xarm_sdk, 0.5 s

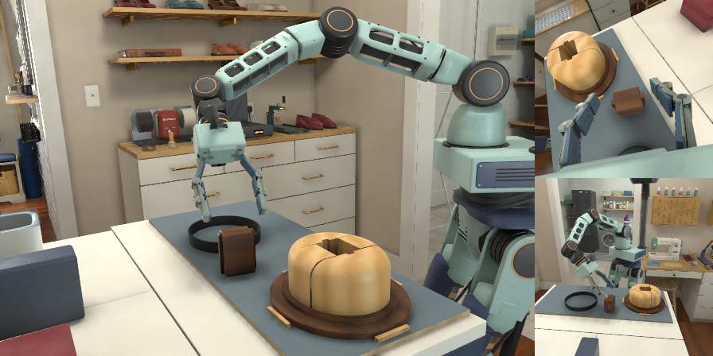R 586 325 1011, -25 67 -70, 94 35 0, 92. Camera 474 1128 1259, 6 -97 -23, -100 -5 -4
arm.set_servo_cartesian([586.2, 325.5, 1011.1, 179.9, -45.6, 110.4])
arm.set_gripper_position(569)

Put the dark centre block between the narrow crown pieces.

arm.set_servo_cartesian([585.7, 327.5, 984.1, 179.2, -45.5, 110.4])
